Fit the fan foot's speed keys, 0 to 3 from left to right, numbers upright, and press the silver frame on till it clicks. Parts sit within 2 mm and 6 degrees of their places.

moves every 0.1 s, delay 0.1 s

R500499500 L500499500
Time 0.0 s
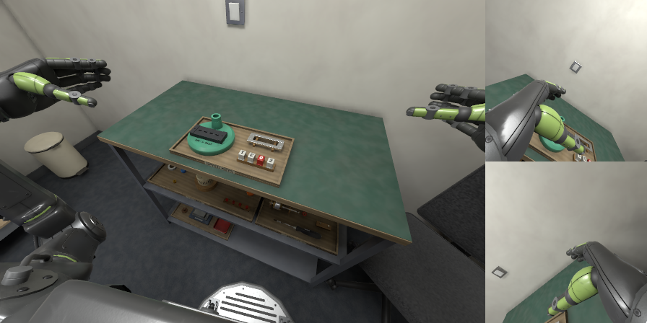C547 R584541323442519579580497560096t515488623i521606624m504606625r487607622l472604602e626589230 L428538331593522529526517405096t515512623i521394624m504394625r487393622l472396602e403606282

B502505496
B509516485
B517530472
B523540463
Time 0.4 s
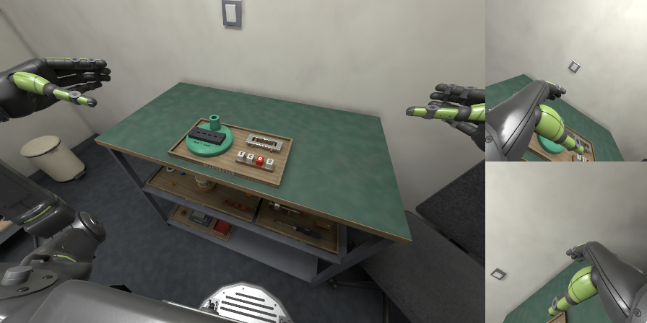C546 R584541323442518579580497560096t515488623i521606624m504606625r487607622l472604602e626589232 L428537332593523529526518405096t515512623i521394624m504394625r487393622l472396602e402606282

B525544460
L498501502 B523540464
B517529473
B508513487
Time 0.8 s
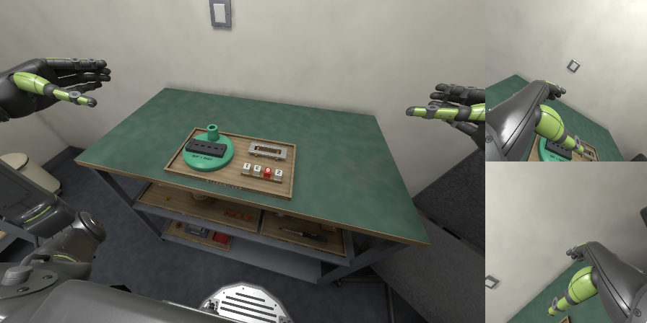C547 R584541323442520579580497560096t515488623i521606624m504606625r487607622l472604602e630589229 L429538331593522529526517405096t515512623i521394624m504394625r487393622l472396602e406606279

hold
hold
hold
R496499501
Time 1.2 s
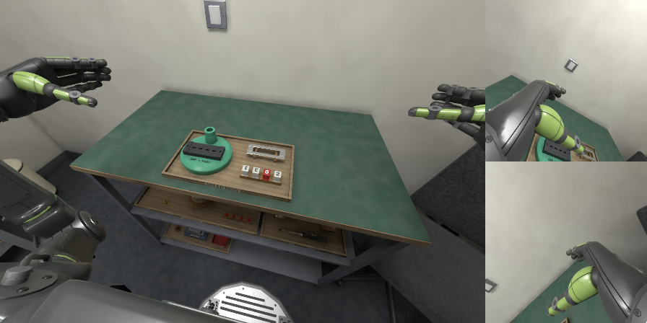C547 R585542323442519579580497560096t515488623i521606624m504606625r487607622l472604602e625589230 L429537331593523529525518405096t515512623i521394624m504394625r487393622l472396602e402605283

hold
hold
hold
hold
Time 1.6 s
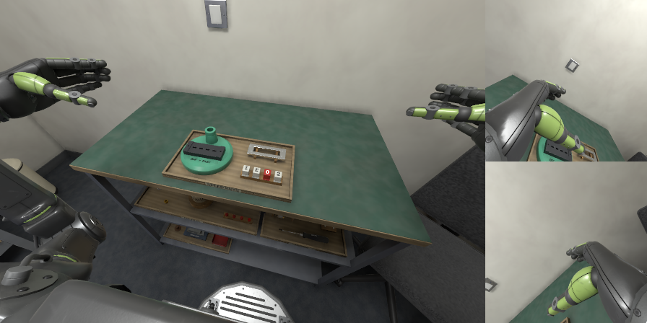C547 R584541323442519579580497560096t515488623i521606624m504606625r487607622l472604602e627589230 L428538331593522529526517405096t515512623i521394624m504394625r487393622l472396602e404606282

hold
hold
R500496500e500496500 L500496500e500496500
R500488500e500489500 L500488500e500489500
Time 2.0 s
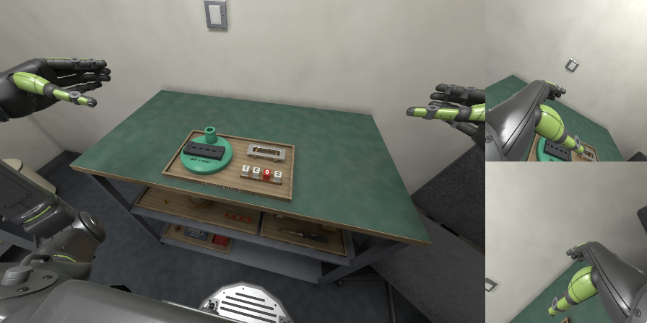C547 R584541323442519579580497560096t515488623i521606624m504606625r487607622l472604602e626589230 L428538331593522529526517405096t515512623i521394624m504394625r487393622l472396602e403606282

R500480499e500481501 L500480499e499481500
R500474499e501476502 L500475499e498476501
R500473500e502474502 L500473500e497475502
R500476500e501476501 L500476500e498477501
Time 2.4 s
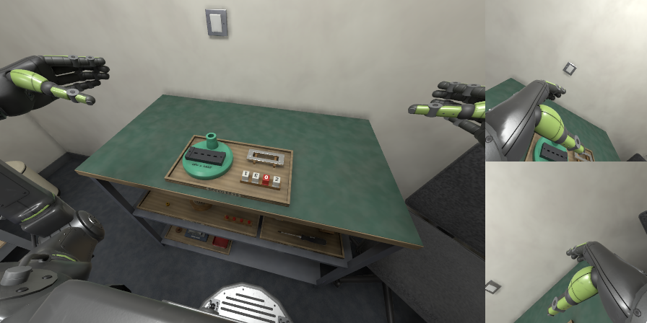C547 R584540323442519579580497560096t515488623i521606624m504606625r487607622l472604602e627589231 L428536331593522529526517405096t515512623i521394624m504394625r487393622l472396602e403606283

R500479500e500479500 L500479499e500480500
R500482499e499483498 L500482499e502482499
R500489499e497489496 L500488499e505488497
R500496499
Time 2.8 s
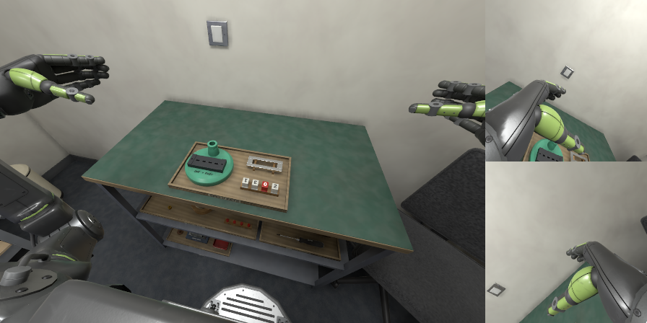C547 R584540323442519579580497560096t515488623i521606624m504606625r487607622l472604602e627588231 L428536331593522529526517405096t515512623i521394624m504394625r487393622l472396602e402605283

hold
hold
hold
hold
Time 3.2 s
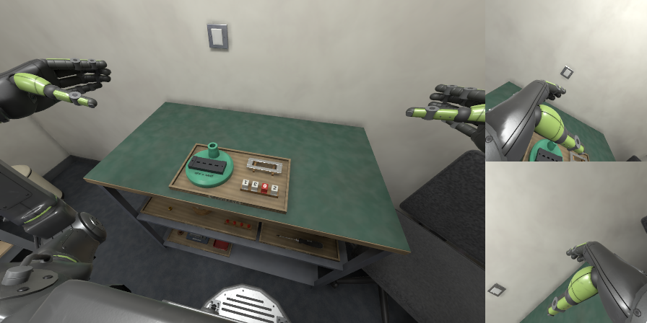C547 R584542323442519579580497560096t515488623i521606624m504606625r487607622l472604602e626589230 L428538331593522529526517405096t515512623i521394624m504394625r487393622l472396602e403606282

Lm500501500
Li498500500m500515500r500508501l500501501
Li496500500m500547485r500538496l502520507
Li495500500m501556465r502563471l505552499
Lm502543453r502555450l507563472
Li498500500m502519463r502529451l505543452
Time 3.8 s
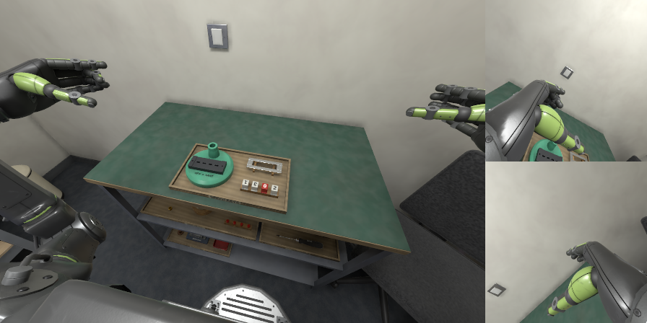C547 R584542323442519579580497560096t515488623i521606624m504606625r487607622l472604602e626589230 L428538331593522529526517405081t515512623i518394624m504438612r487432617l473418609e403606282

Lr501506472
Ll500500481
Lr501499497
L504501499t500489501i499511501r500499498l501500498
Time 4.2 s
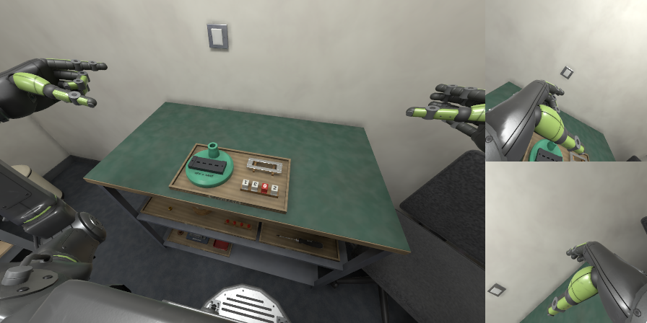C547 R584542323442519579580497560096t515488623i521606624m504606625r487607622l472604602e626589230 L428538331593522529526517405071t515512623i516395624m506457575r490460568l478461562e403606282

L510504499500501501500
L519508499499501503500t500486501i500513501
L527512498499502504500t500488500i500513500
L536516498499503506500t500487500i500513500
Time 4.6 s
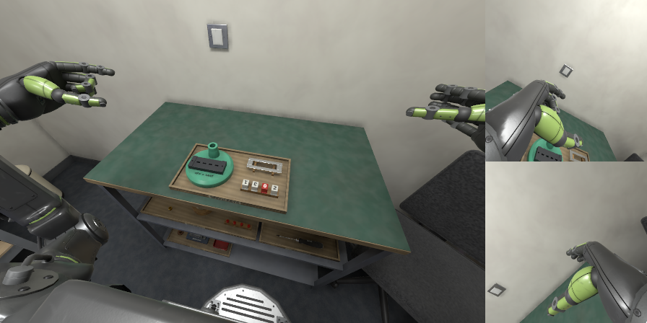C547 R584542323442519579580497560096t515488623i521606624m504606625r487607622l472604602e626589230 L433540331593524528524517405054t515501624i515406625m506457575r490460566l479461560e405607282

L542519498499504508500t500487500i500512500
L546521498498504509500t500488500i500512500e510508500
L546522498498505510500t500489500i500510500e509505502
L546521498498505511500t500492500i500505500e506501504
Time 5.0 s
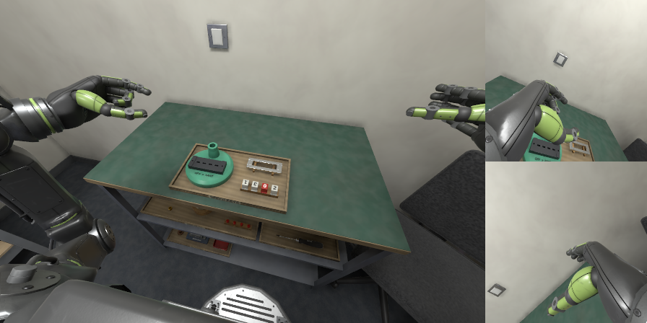C547 R584541323442519579580497560096t515488623i521606624m504606625r487607622l472604602e626589230 L450548331591535523517517403031t515486624i515422625m506457575r490460566l479461560e409611281

L546522498498505512500t500498500i500503500e505498505
L546522498498506513500t500498500e505496509
L546523498497506513500t501495499i501508499m500500499r500500499l500500499e507494513
L545524498497506513500t500499500i500501500e510494515
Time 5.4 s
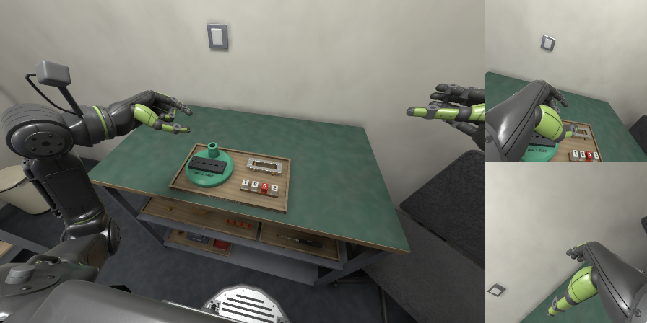C547 R584541323442519579580497560096t515488623i521606624m504606625r487607622l472604602e626589230 L470559330585551514506516401022t515479624i515428625m506457575r490460566l479461560e411611283

L544525498497506513500e514495517
L544526498498506513500
L543527498498506513500m500500501r500500501
L542529498497506512500
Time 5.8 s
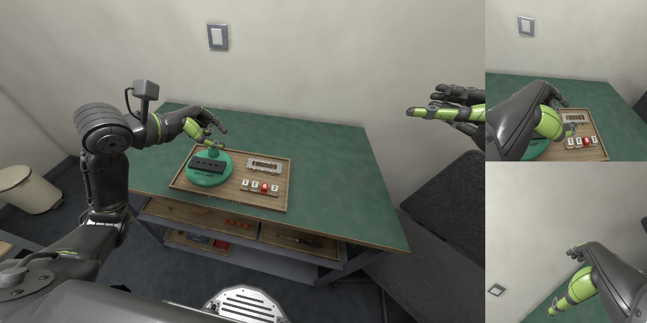C547 R584542323442519579580497560096t515488623i521606624m504606625r487607622l472604602e626589230 L489571329574567504495512401020t515478624i515429625m506457574r490460565l479461559e417609290

L541531498497505512500
L539533498498505511500
L535535498498505510500
L529537498498505509500
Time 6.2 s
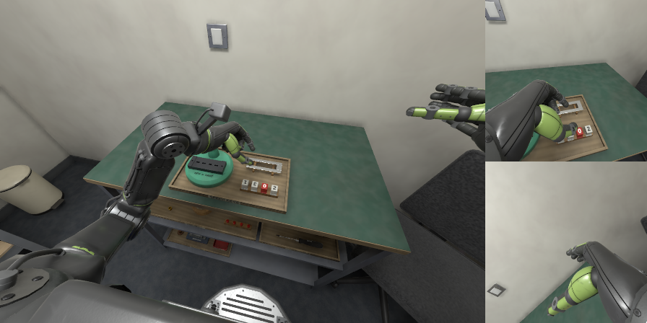C547 R584542323442519579580497560096t515488623i521606624m504606625r487607622l472604602e626589230 L506585329561579495485506401020t515478625i515429625m506457575r490460566l479461559e426608295

L521537498499504508500
L513535499499502506500
L505530499500502504500
L500523499500501502500
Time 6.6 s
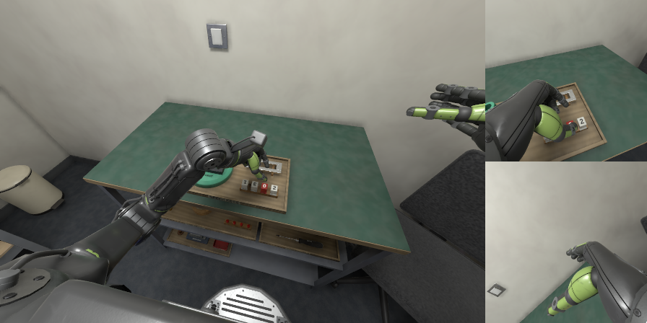C547 R584542323442519579580497560096t515488623i521606624m504606625r487607622l472604602e626589230 L516601328551586490479501402020t515478625i515429625m506457575r490460566l479461559e431612293

L498516500500501501500
L499509500500500501500
hold
hold
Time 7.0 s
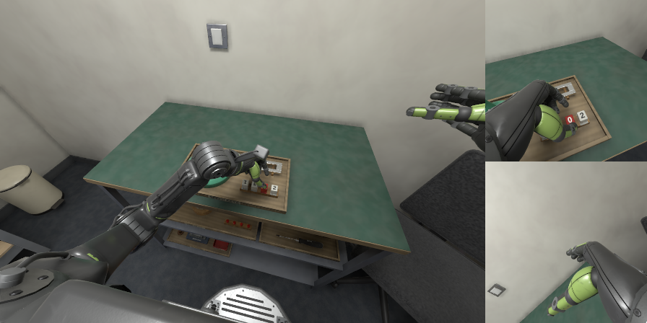C547 R584541323442519579580497560096t515488623i521606624m504606625r487607622l472604602e626589230 L516609328548587489477500403020t515478624i515429625m506457575r490460566l479461559e429614290

hold
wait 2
L498499499
L497498498
hold
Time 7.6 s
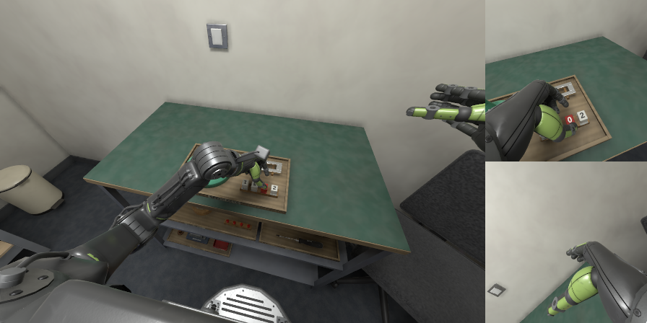C547 R584542323442519579580497560096t515488623i521606624m504606625r487607622l472604602e626589230 L516609328548587489477500403020t515478624i515429625m506457575r490460566l479461559e430614290

hold
hold
L500505500
L500512501
L500518500500501500500
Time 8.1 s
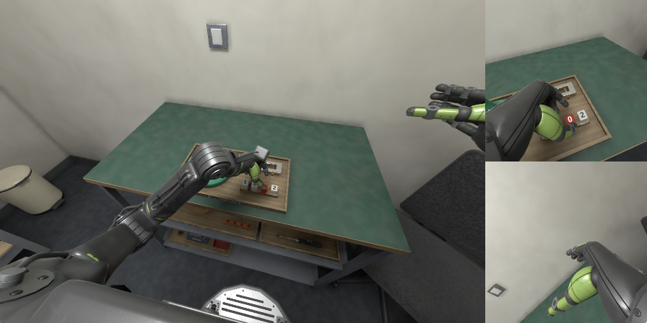C547 R584542323442519579580497560096t515488623i521606624m504606625r487607622l472604602e626589230 L516610328548587489477500403020t515478625i515429625m506457575r490460566l479461559e429615289

L499520500
L499517500
L499511499
L499505499
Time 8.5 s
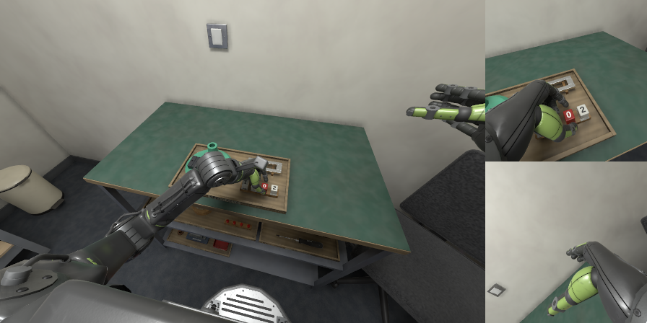C547 R584542323442519579580497560096t515488623i521606624m504606625r487607622l472604602e626589230 L516618329548587488477500403020t515478624i515429625m506457575r490460566l479461559e427617285

hold
hold
Lt500494500i500505500
hold
Li500505500
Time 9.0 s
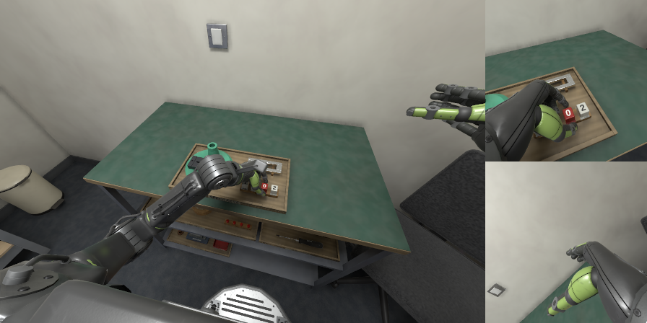C547 R584542323442519579580497560096t515488623i521606624m504606625r487607622l472604602e626589230 L517619328548587488477500403019t515477625i515429625m506457575r490460566l479461559e427618284

Lt500495500i500505500
Lt500496500i500505500
Lt500496500i500505500
Lt500497499i500504499
